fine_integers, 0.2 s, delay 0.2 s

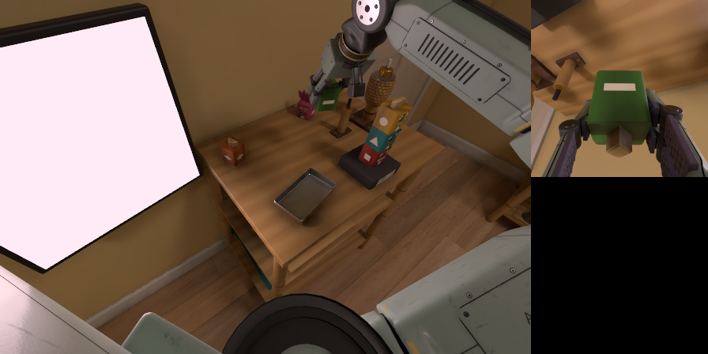R 773 120 212, 42 30 -86, -58 82 0, 49. Base. Camera 227 32 505, 60 27 -75, 42 -91 0
77276,11998,21236,-7948,24952,2233,4919,0,0,0

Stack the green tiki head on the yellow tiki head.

77601,7368,24472,-1436,25995,359,3983,4,4,-2
